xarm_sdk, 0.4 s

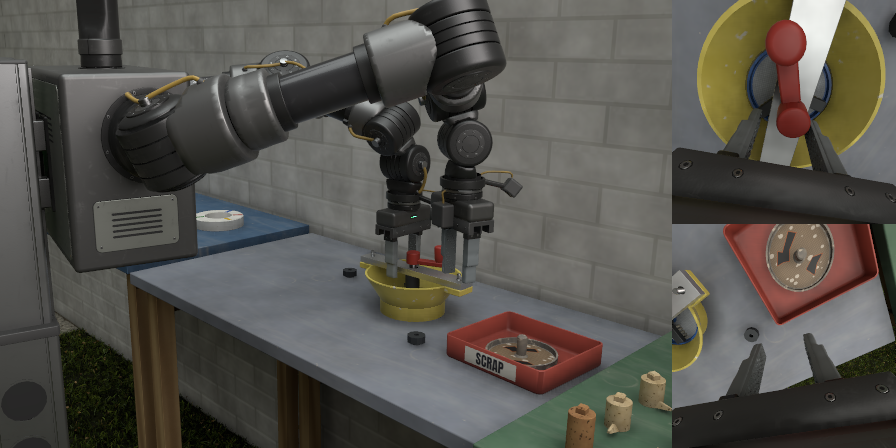R 522 -299 152, 0 0 -100, -8 -100 0, 46. L 584 -54 80, 0 0 -100, -97 -25 0, 52. Base. Camera -201 -1177 508, 48 84 -24, 87 -49 0
right.set_servo_cartesian([521.8, -298.8, 152.3, -180.0, -0.1, -4.8])
right.set_gripper_position(359)
left.set_servo_cartesian([584.1, -53.6, 79.7, -180.0, -0.2, -75.3])
left.set_gripper_position(406)
base.move(0.0, 0.0, 0.0)

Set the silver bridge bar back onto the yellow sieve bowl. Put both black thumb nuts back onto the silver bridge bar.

right.set_servo_cartesian([521.7, -297.0, 150.9, -180.0, -0.1, -1.8])
left.set_servo_cartesian([584.3, -40.9, 154.7, -179.9, -0.3, -72.8])
